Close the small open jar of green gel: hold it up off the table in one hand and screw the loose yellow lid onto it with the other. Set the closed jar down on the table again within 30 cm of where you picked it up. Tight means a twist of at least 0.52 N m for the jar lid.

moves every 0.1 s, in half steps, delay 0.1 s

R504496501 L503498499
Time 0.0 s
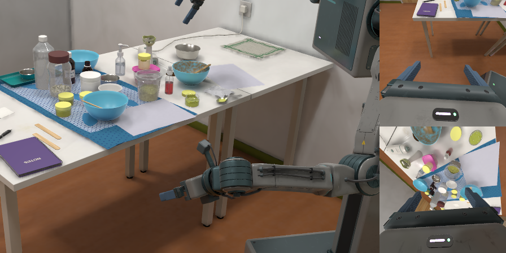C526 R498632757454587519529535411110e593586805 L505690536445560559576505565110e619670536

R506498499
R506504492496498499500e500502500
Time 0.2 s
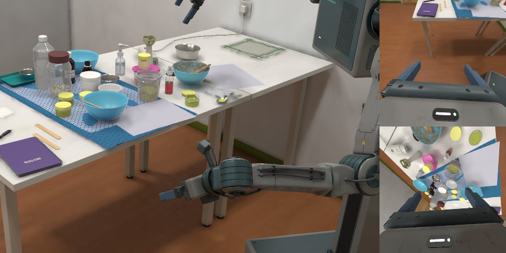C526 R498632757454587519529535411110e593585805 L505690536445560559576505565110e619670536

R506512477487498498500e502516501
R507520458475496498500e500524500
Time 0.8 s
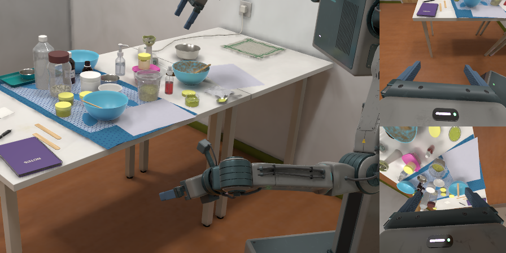C526 R499638745456590496533512406110e592588805 L505690536445560559576505565110e619669536

R519514373424500491500e501542498
R518500364413506489500e503548495
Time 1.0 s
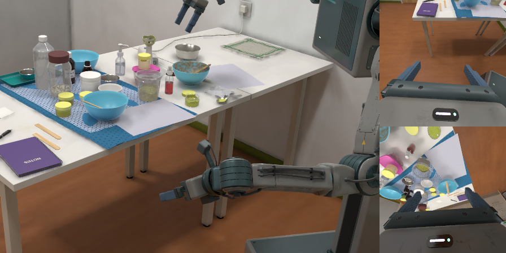C526 R500640734459588477534492406110e592592805 L505690536445560559576505565110e619670536

R514482366404512488500
R506460374396520485500
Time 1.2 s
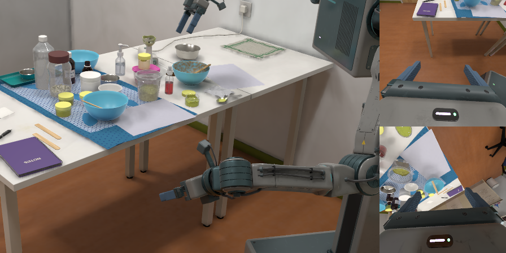C526 R502640722461580455531466411110e593595805 L505690536445560559576505565110e619670536

R496442388393528483500
R482428413388536479500
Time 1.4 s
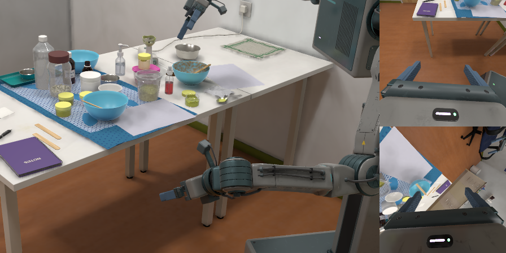C526 R502637711461565435523438425110e593600805 L505690536445560559576505565110e619670536

R468424444387546474500
R452426482386556468500
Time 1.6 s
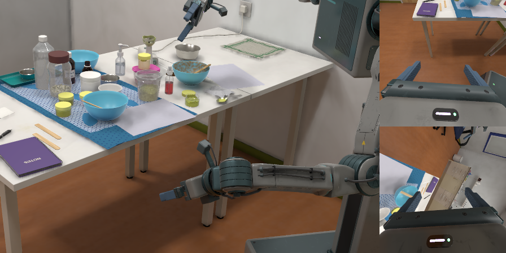C526 R500631703456543421511415448110e594606804 L505690536445560559576505565110e619670536

R439442519391564462500
R428468555394570457500
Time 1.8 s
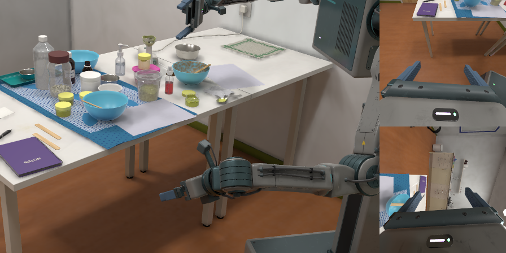C526 R495625702445520419495402480110e595610804 L505690536445560559576505565110e619670536

R425502585398574450500
R431540608406578443500
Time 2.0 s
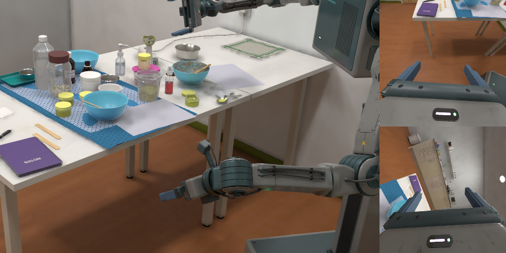C526 R488622707430503428480403515110e597616803 L505690536445560559576505565110e619670536

R447580621414580439500
R470618625422580433500
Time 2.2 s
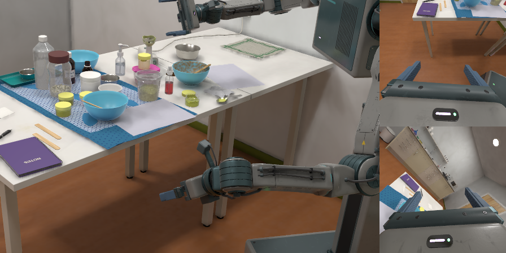C526 R482626716416499447471417547110e600623801 L505690536445560559576505565110e619670536

R495648620430578428500
R523666608440574425500
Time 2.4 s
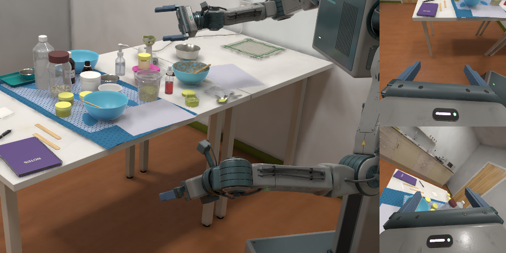C526 R479638728406508468470437572110e603628799 L505690536445560559576505565110e619670536

R550676590448568423500
R574678570455562424500
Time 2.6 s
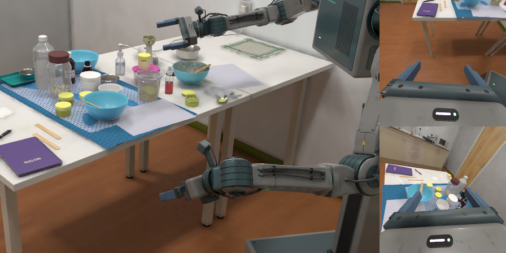C526 R481653737404525486476459588110e606632798 L505690536445560559576505565110e619670536

R589668551461556425500
R601654533466548429500
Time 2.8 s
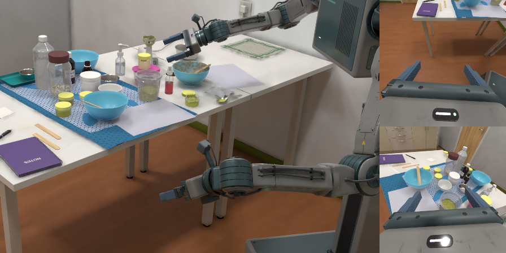C526 R487669743411546499486476596110e609636797 L505690536445560559576505565110e619670536

R606634519472540435500
R605612506477532441500
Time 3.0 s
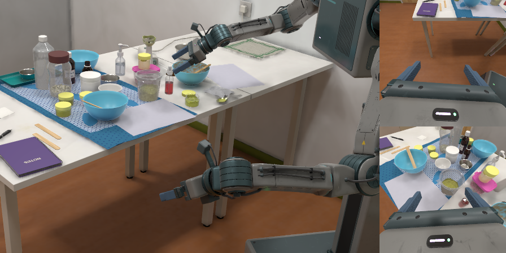C526 R496683746423564505497488599110e612640795 L505690536445560559576505565110e619670536

R597588500482526449500
R583568496486520457500
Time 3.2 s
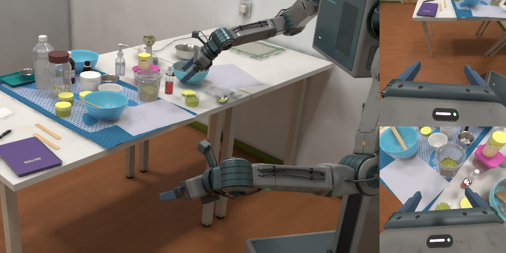C526 R505693746436577507505495600110e614642794 L505690536445560559576505565110e619670536

R567550495489516466500
R547532495494510477500
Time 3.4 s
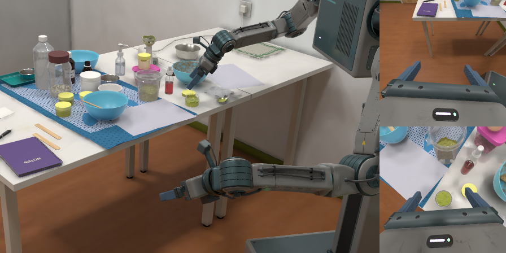C526 R512699746447585507510499599110e616644793 L505690536445560559576505565110e619670536

R527516496496506488500
R513504499
